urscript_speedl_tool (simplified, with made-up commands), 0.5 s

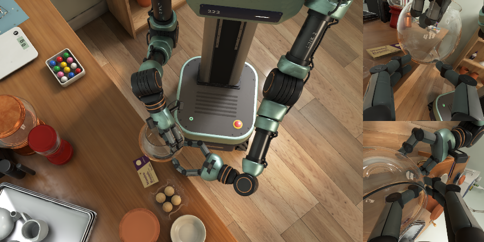R -29 1051 300, 30 75 -59, 55 -64 -53, 0, tips 0 -6 145, 12 6 146, -12 7 146. L -4 1131 302, -85 20 48, 45 -17 88, 50, tips 0 34 146, 12 -33 147, -12 -33 147. Camera 1162, 0 94 35, 100 0 0

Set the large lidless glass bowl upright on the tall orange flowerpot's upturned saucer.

right: speedl(in_tool([-0.015, 0.023, -0.004, 0.00, 0.01, -0.01]), a=5)
right: rq_move(255)
right: set_thumb([0.000, 0.000, 0.000])
right: set_index([0.000, 0.000, 0.000])
right: set_middle([0.000, 0.000, 0.000])
left: speedl(in_tool([0.022, -0.011, -0.011, 0.02, 0.00, -0.01]), a=5)
left: rq_move(188)
left: set_thumb([0.000, -0.024, -0.001])
left: set_index([0.000, 0.025, 0.000])
left: set_middle([0.000, 0.025, 0.000])
